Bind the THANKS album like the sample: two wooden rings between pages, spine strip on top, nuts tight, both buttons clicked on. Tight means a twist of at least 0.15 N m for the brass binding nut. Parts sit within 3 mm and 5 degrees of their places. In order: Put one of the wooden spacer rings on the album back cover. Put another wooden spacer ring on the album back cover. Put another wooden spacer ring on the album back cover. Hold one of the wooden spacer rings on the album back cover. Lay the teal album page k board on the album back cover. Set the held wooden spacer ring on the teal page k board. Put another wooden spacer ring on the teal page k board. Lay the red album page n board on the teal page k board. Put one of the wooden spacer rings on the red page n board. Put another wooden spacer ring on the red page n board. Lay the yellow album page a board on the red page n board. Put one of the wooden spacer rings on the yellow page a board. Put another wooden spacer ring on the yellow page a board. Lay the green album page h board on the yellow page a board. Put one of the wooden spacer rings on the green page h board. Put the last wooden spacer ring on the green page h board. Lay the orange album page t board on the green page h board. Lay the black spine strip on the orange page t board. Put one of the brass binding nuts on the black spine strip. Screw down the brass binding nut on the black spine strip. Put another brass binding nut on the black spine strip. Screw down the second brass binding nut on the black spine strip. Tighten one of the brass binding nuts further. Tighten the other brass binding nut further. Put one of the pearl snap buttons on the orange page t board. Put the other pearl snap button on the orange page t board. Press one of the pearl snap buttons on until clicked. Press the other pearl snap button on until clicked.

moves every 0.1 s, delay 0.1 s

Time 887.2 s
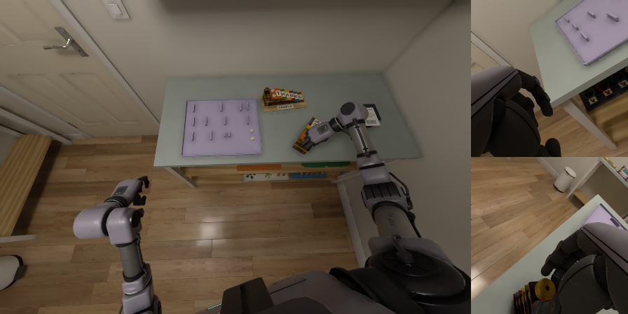C569 R593677331500600500404500471031t515524624i523570625m505570625r489540566l473538559e613624261 L410660272500600500514500401015t515475609i523433609m505457574r489460566l473462559e432649179 E483569

R498500500t500502500i500498500m500499500
R498500500500501500500t500505500i500495500m500496500
Rt500505500i499495500
R500500500500502500500t500505500i499494500m500496500
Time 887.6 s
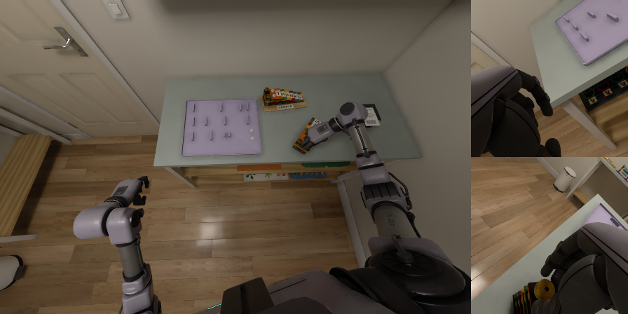C569 R592677331500600500404500472025t515527625i522567626m505567625r489540566l473538559e613624261 L410660272500600500514500401015t515475609i523433609m505457574r489460566l473462559e432649179 E483569

Rt500505500i499494500m500496500
R500500500500504500500t501500500m500496501
R500500500500515500500t501502499i500498499m500498500
R501500501500529500500t501507498i500496498r500500499
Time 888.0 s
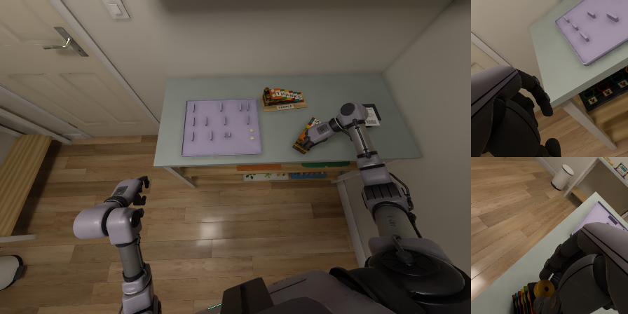C569 R592677331500600500402500482020t515528625i522563626m505562626r489540566l473538559e615623259 L410660272500600500514500401015t515475609i523433609m505457574r489460566l473462559e432649179 E483569

R502500501500543500500t501513497i500495498m500498498r500500497l500500498
R502500502500554500500t501515496i499492498m500496498
R502500501500555500500r500500497l500500497
R501500502501553500500t503512497i499491498r500500497
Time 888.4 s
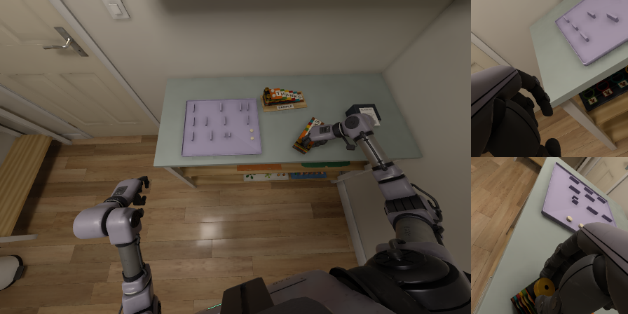C569 R593677331501600499408501538017t514531624i522564626m505562625r489540563l473538557e630615244 L410660272500600500514500401015t515475609i523433609m505457574r489460566l473462559e431649179 E483569

R499500502501549501500l500500498
R498500501501549501500r500500497l500500498
R498500500501549500500
R499500500501553499500r500501497l500501498
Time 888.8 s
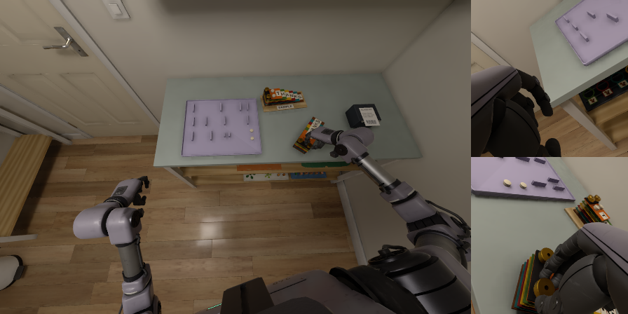C569 R593677332500600499454501589017t514531624i522563626m505562625r489540560l473538555e630619233 L410660272500600500514500401015t515475609i523433609m505457574r489460566l473462559e432649179 E483569

R500500501501558499500
R500500501501561499500
R500500501501562499500r500501498l500501498
R500500501500561499500
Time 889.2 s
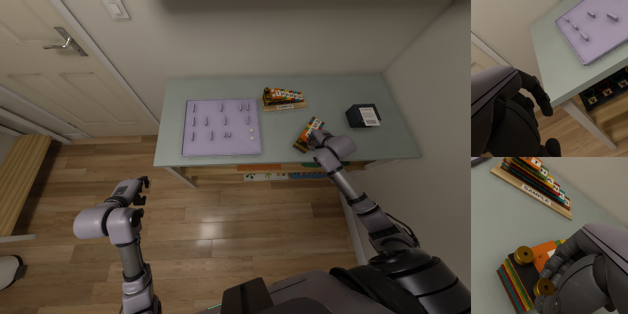C569 R593677332499600500542500591017t514531624i522563626m505562624r488541557l472539553e605641231 L410660272500600500514500401015t515475609i523433609m505457574r489460566l473462559e432649179 E483569

R500500501500560499500
R499500501499555499500r500502499l500501499
R499500500499546499500
R499500500499528499500
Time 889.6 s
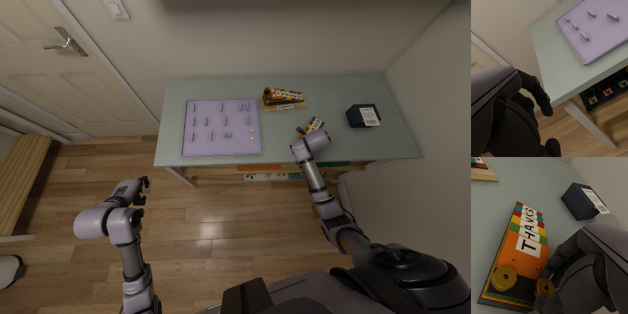C569 R593677332499600501589501545017t514531624i522563626m505562624r488543555l472540551e582648243 L410660272500600500514500401015t515475609i523433609m505457574r489460566l473462559e432649179 E483569

hold
R500500499499502499500t503511497m500498499
Rt503509498i499493498m500499500
R500500500
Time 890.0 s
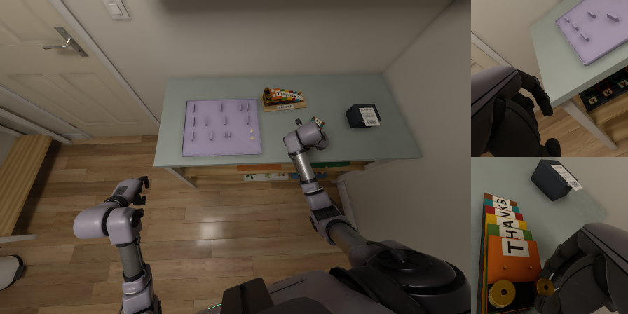C569 R593677332500600500596500529017t515531624i522563626m505562625r488543555l472541551e579648245 L410660272500600500514500401015t515475609i523433609m505457574r489460566l473462559e432649179 E483569

Rt501505499i500496499m500499500
R501500501t500501500i500499500m500499500
Rt499500500i500501500m500500499
R501499501500499500500t500500499m500501500
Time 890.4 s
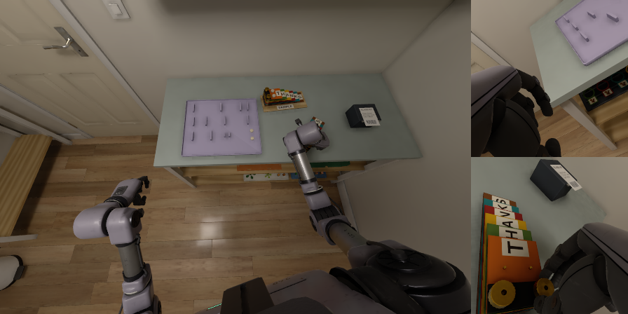C569 R593677332500600500596500529019t514529625i522564626m505562625r488543555l472541551e579648246 L410660272500600500514500401015t515475609i523433609m505457574r489460566l473462559e432649179 E483569

R501498500500498500500t500500499i500501500m500502500
R500497500500498500500t501500500i500502500m500502500
R500495500500492500500t501496500i500505500m500505500
R500494501500480500500t501494500i501506499m500506500r500498504l500498504
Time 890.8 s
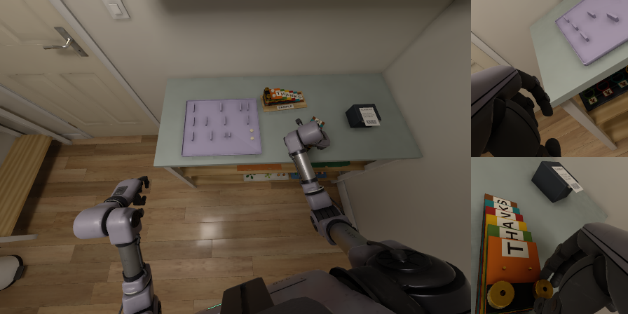C569 R593676332500600500595500531022t514528624i522565626m505564625r488543555l472541551e580648245 L410660272500600500514500401015t515475609i523433609m505457574r489460566l473462559e432649179 E483569

R501494500500465500500t501496500r500499505l501497505
R501497499500451500500i500502500r500499505l501498506
R500499499500443500500r500499506l500499505
R500500499500439501500
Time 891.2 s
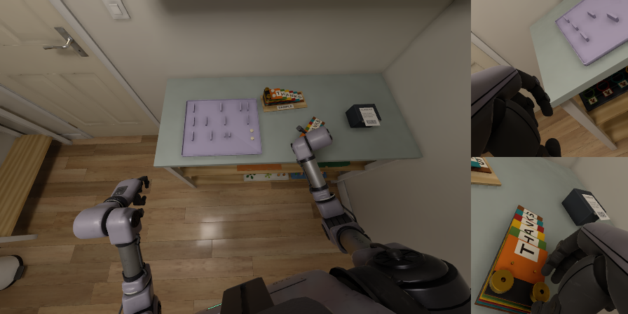C569 R593674332501600499565500576032t515523624i523571625m505569625r488542560l473538557e598644234 L410660272500600500514500401015t515475609i523433609m505457574r489460566l473462559e432649179 E483569

R499499500500438501500r500499504
R499499499500438501500
R499499499500440502500r500499502
R500499500500447502500
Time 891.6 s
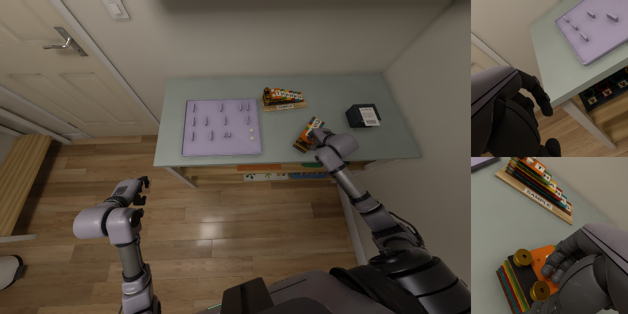C569 R593674332502600499484501599032t515523625i523570626m505570625r489541565l473538559e628621232 L410660272500600500514500401015t515475609i523433609m505457574r489460566l473462559e431649179 E483569

R501499501500452502500
R501500501500453501500
R501499501500454501500
R500499501500451501500
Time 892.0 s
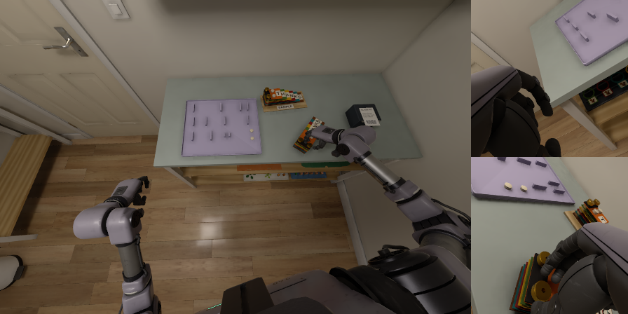C569 R593674332501600500425501567032t515523625i523570626m505570625r489540566l473538559e633611242 L410660272500600500514500401015t515475609i523433609m505457574r489460566l473462559e432649179 E483569

R499499500499446501500
R498499500499444501500
R498500500499451501500
R499503500499462501500
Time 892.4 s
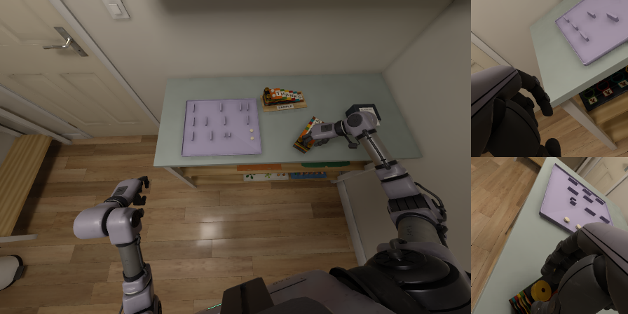C569 R593674332500600501400500500032t515523625i523570626m505570625r489540566l473538559e619621257 L410660272500600500514500401015t515475609i523433609m505457574r489460566l473462559e432649179 E483569

R500507499499477500500
R499508499499489499500
hold
hold
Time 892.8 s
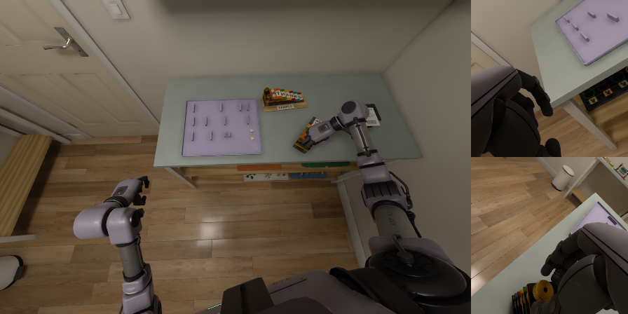C569 R593677332500600500404500471032t515523625i523570626m505570625r489540566l473538559e611624262 L410660272500600500514500401015t515475609i523433609m505457574r489460566l473462559e432649179 E483569

hold
R501500501t500501500i500498500
R501500501500501500500t500505500i499494500m500497501
R500500501500502500500t500505500i499494500m500493501
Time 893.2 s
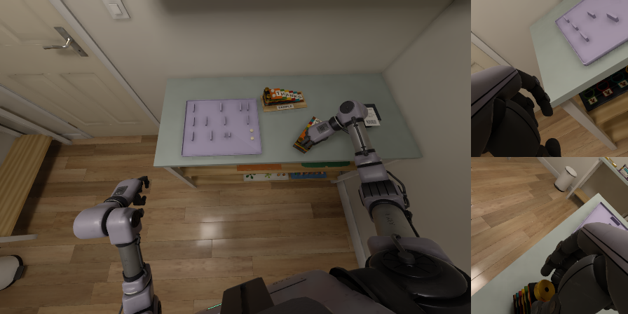C569 R593677332500600500404500472029t515525625i522568626m505569625r489540566l473538559e611624263 L410660272500600500514500401015t515475609i523433609m505457574r489460566l473462559e432649179 E483569

R500500500t500505500i499493500m500496501
R500500500500501500500t500505500i500495500m500494500
R500500500500504500500t500502499i500498499m500498499
R500500499500515500500t500507498i500496498m500497498r500500498l500500499
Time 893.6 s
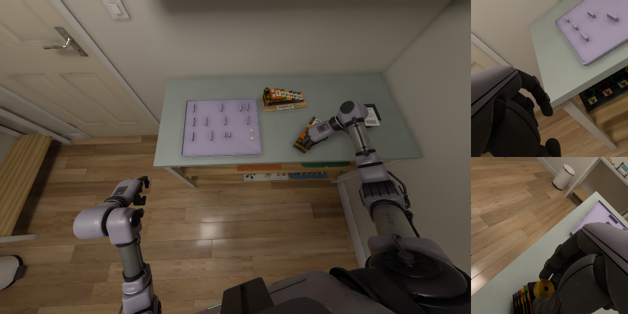C569 R593677332500600500403500475020t515528625i522563626m505562626r489540566l473538559e612624262 L410660272500600500514500401015t515475609i523433609m505457574r489460566l473462559e432649179 E483569

R500500499500529500500t501512497i500494498m500496498r500500497l500500497
R501500499500544500500t502513496m500496498r500500497
R501500499500554500500i499493498m500494498r500500497
R500500499501555500500t502512497i499492498r500500497l500500498
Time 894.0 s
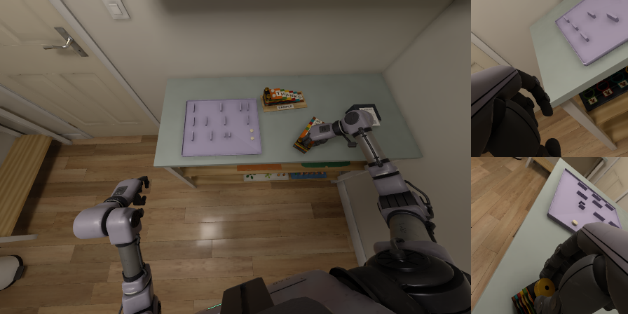C569 R594677332501600499408502539018t515530624i522563625m505562625r489540562l473538556e626618249 L410660272500600500514500401015t515475609i523433609m505457574r489460566l473462559e432649179 E483569

R499500499501551501500r500500497l500500498
R498500499501549501500r500500497l500500498
R498500500501548501500t503512497r500501497l500501498
R497500500502549500500
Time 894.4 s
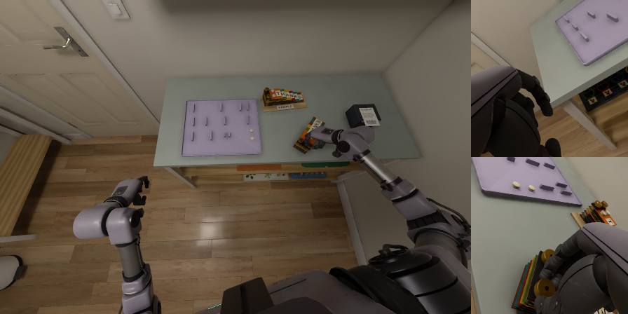C569 R593677332500600499446501584017t514529624i522562626m505562625r489540559l473538554e632615236 L410660272500600500514500401015t515475609i523433609m505457574r489460566l473462559e432649179 E483569

R498500500501553500500
R499500501501559500500r500501498l500501498
R500500501501561499500
R500500501501562499500
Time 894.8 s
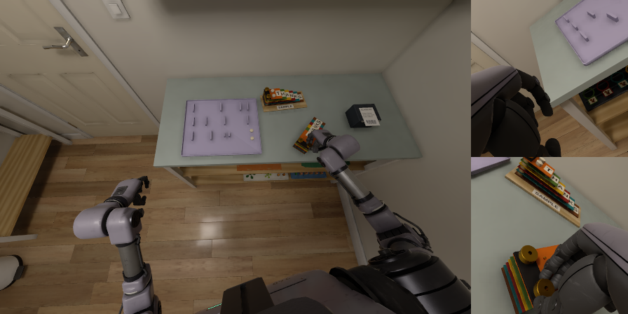C569 R593677332499600500521501598017t515529624i522562626m505561625r488542557l472539552e613635230 L410660272500600500514500401015t515475609i523433609m505457574r489460566l473462559e432649179 E483569

R500500501500562499500r500501499l500501499
R500500501500560499500
R499500501499556499500
R499500500499545499500
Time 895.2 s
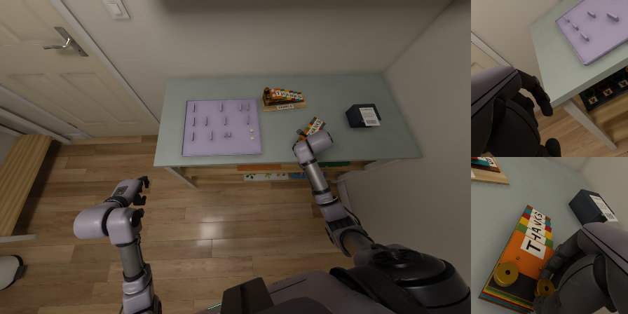C569 R593677332499600501586501551017t515529624i522562626m505561625r488542556l472540551e585648240 L410660272500600500514500401015t515475609i523433609m505457574r489460566l473462559e432649179 E483569

R499500500499527499500
R500500500499511499500
hold
hold
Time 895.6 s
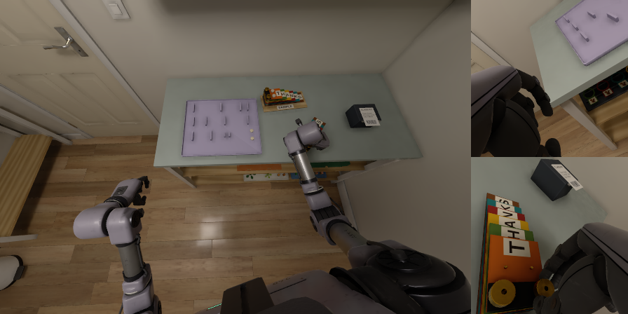C569 R593677332500600500596500529017t515529624i522562626m505561625r488543556l472540551e579648246 L410660272500600500514500401015t515475609i523433609m505457574r489460566l473462559e432649179 E483569

Rt501510498i500495499m500497499
Rt500503499i500498499m500499499
R501499500t500499500i500501500m500501500
R501499500500499500500
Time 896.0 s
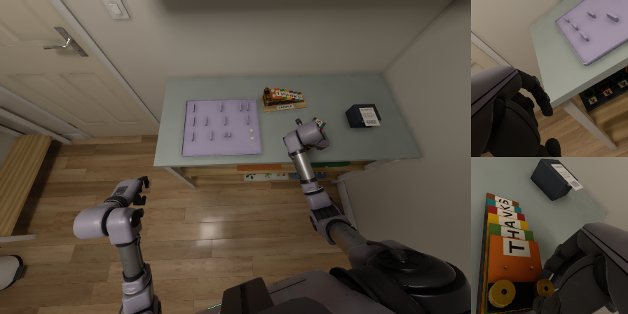C569 R593677332500600500596500529019t515528624i522563626m505562625r488543556l472540551e579648246 L410660272500600500514500401015t515475609i523433609m505457574r489460566l473462559e432649179 E483569

R500497500500498500500t500499500i500501500m500501500
R500496500500495500500i500501500m500501500
R500494500500484500500t500497500i500503500m500503500
R500494500500471500500t500495500i501506500m500506500r500499503l500499502
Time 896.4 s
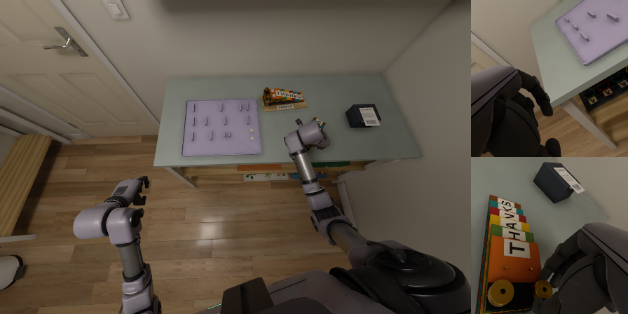C569 R593675332500600500592500538022t515527624i522565626m505563625r488543556l472540551e581648244 L410660272500600500514500401015t515475609i523433609m505457574r489460566l473462559e432649179 E483569

R501495499500456500500t500496500r500498506l500499504
R501498500501445500500t500499500m500504501r500497507l500499504
R500499500501440500500r500499506l500499505
R499500499500439501500m500501500r500500504l500499504
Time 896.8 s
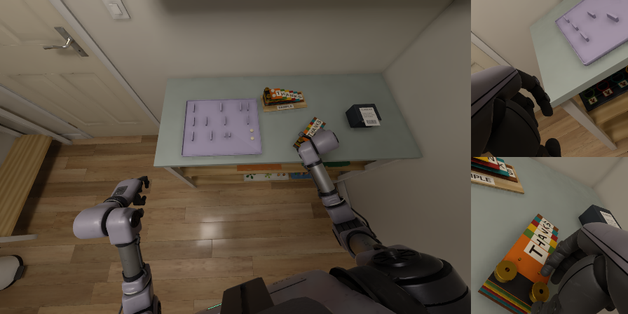C569 R593674332501600500546500589031t515523624i523570626m505569626r489540563l473539555e603642232 L410660272500600500514500401015t515475609i523433609m505457574r489460566l473462559e432649179 E483569

R499499499500438501500r500500503l500499504
R500499499500439501500
R500499500500443502500r500500501
R500499501500450502500
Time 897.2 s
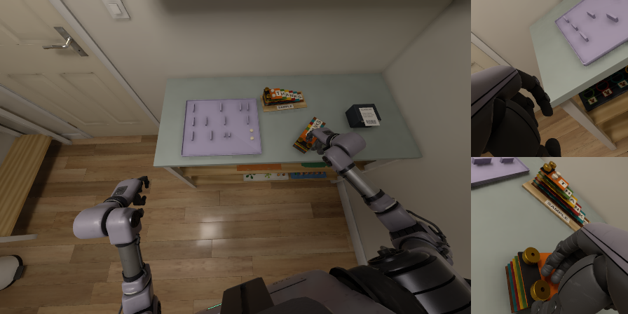C569 R593674332501600499465501594031t515524625i523570626m505569625r489540566l473538559e630618233 L410660272500600500514500401015t515475609i523433609m505457574r489460566l473462559e431649179 E483569

R500500501500452501500
R501500501500453501500
R500499501499453501500
R500498501499449501500
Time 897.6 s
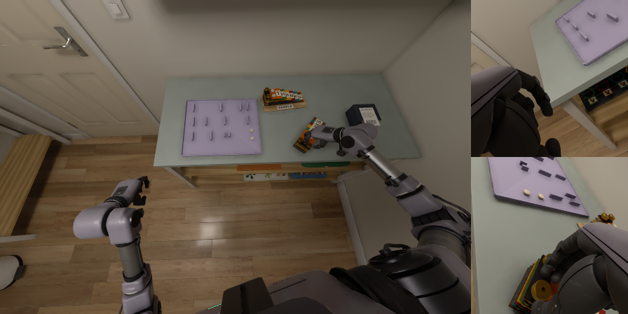C569 R593674332501600500415501552031t515524625i523570626m505569625r489540566l473538559e632612243 L410660272500600500514500401015t515475609i523433609m505457574r489460566l473462559e432649179 E483569

R499499500499443501500
R498500500500446501500
R498502500499456501500
R500505499499472500500
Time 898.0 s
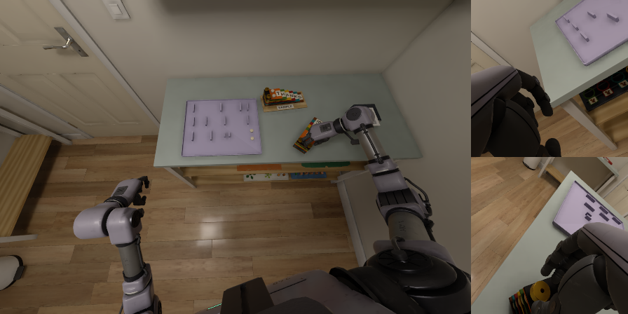C569 R593675332500600501401500484031t515524625i523570626m505569625r489540566l473538559e617622259 L410660272500600500514500401015t515475609i523433609m505457574r489460566l473462559e432649179 E483569

R500507500499486500500
R500506499499495499500
R499503500
hold
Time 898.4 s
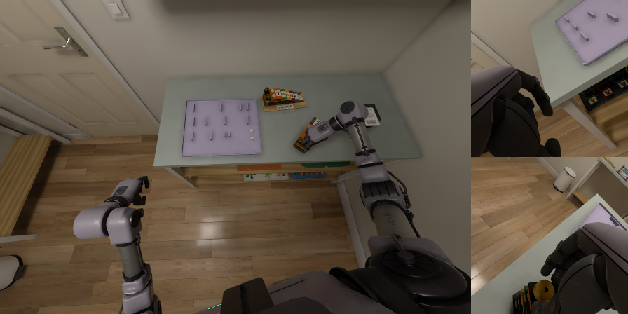C569 R593677332500600500404500471031t515524625i523570626m505569625r489540566l473538559e611624262 L410660272500600500514500401015t515475609i523433609m505457574r489460566l473462559e432649179 E483569

hold
Rt500502500i500498500
R500500500500501500500t500505500i499494500m500496501
Rt500505500m500496500
R500500500500502500500t500505500i499493500m500495500
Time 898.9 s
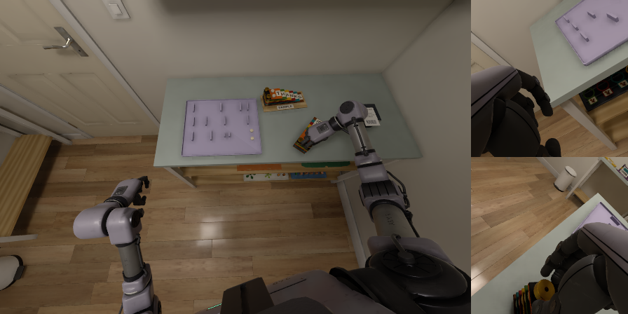C569 R593677332500600500404500472024t515527625i522565626m505567626r489540566l473538559e612624262 L410660272500600500514500401015t515475609i523433609m505457574r489460566l473462559e432649179 E483569

Rt500500499m500494500
R500500500500504500500t500499500m500495500
R500500500500515500500t500506499i500497499m500499499
R501500499500529500500t501512497i500496498m500499498r500500497l500500498
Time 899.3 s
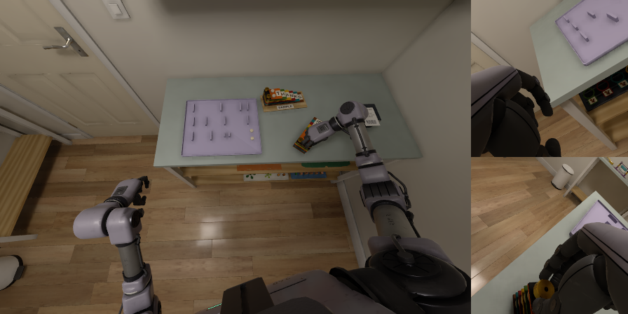C569 R593677332500600500403500477021t515526624i522562626m505562626r489540566l473538559e614623260 L410660272500600500514500401015t515475609i523433609m505457574r489460566l473462559e432649179 E483569

R501501499500544500500t501515496i500494498m500497498
R501500499500553500500t502512497m500495498r500500497l500500497
R500500500501555500500i499493498m500493498r500500497
R500500500501552501500r500500497l500500498
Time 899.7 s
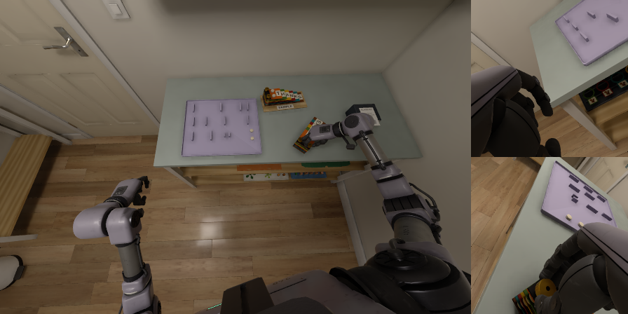C569 R593677332501600499408502538017t515531624i522562625m505563625r489540563l473538557e629615245 L410660272500600500514500401015t515475609i523433609m505457574r489460566l473462559e431649179 E483569

R498500500501549501500r500500497l500500498
R498500500501549501500r500501497l500500498
R498500500501550500500
R499500500501553500500t502512497m500495498r500501497l500501498
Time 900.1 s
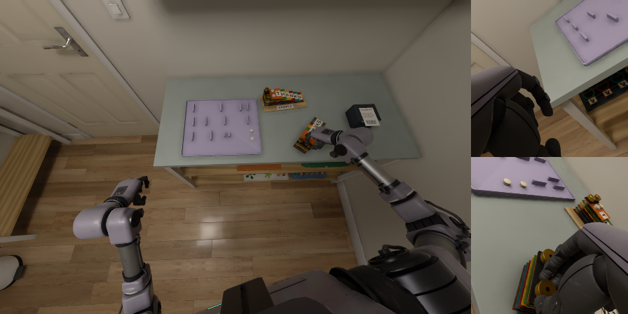C569 R593677332500600499461501592017t515530624i522561625m505563625r488541558l473538554e629619233 L410660272500600500514500401015t515475609i523433609m505457574r489460566l473462559e432649179 E483569

R500500501501558499500
R500500501501561499500
R500500501501562499500r500501499l500501498
R500500501500563499500
